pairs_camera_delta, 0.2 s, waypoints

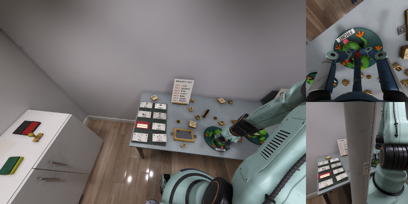R 455 255 687, 0 61 80, -39 -73 56, 11, tips 0 -12 144, 13 7 145, -11 8 144. Base. Camera 767, 0 -61 -79

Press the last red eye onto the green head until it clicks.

position x=+0 y=+0 z=+0 rotation rx=+0.0 ry=+0.0 rz=+0.0 grip=-1 thumb thumb_x=+0 thumb_y=+18 thumb_z=-10 index index_x=-26 index_y=-15 index_z=-19 middle middle_x=+24 middle_y=-16 middle_z=-17 | base forward=+0 left=+0 turn_left=+0.0
